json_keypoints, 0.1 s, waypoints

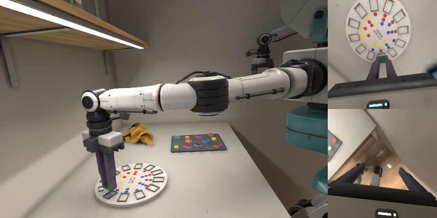R 407 -170 997, 0 0 -100, 0 -100 0, 128. L 303 746 829, 0 0 -100, -93 -38 0, 19. Camera -257 863 1165, 84 -49 -21, -52 -85 -8
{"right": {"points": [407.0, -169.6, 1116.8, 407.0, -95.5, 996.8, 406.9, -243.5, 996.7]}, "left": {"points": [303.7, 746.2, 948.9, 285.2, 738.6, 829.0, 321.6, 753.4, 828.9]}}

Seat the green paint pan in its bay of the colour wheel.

{"right": {"points": [407.3, -169.1, 1116.8, 407.7, -95.0, 996.9, 406.7, -243.0, 996.7]}, "left": {"points": [304.7, 747.3, 937.3, 288.7, 740.8, 817.4, 320.0, 753.5, 817.3]}}
